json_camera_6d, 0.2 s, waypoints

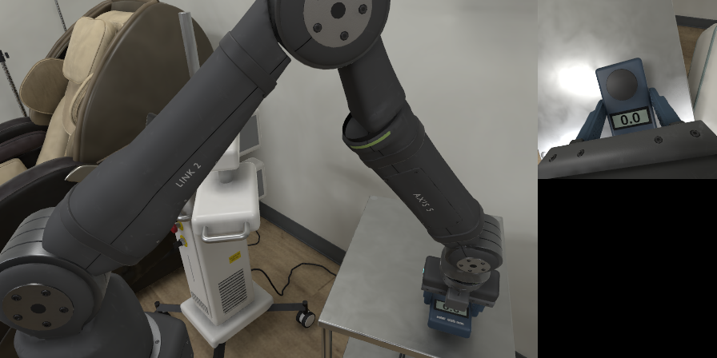R 342 233 712, 22 64 74, 90 15 -40, 69. Camera 1323, -8 -86 -50
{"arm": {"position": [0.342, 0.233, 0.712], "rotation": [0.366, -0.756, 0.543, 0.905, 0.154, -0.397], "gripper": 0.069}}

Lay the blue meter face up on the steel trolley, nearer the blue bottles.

{"arm": {"position": [0.341, 0.222, 0.705], "rotation": [0.367, -0.756, 0.543, 0.905, 0.155, -0.396], "gripper": 0.059}}
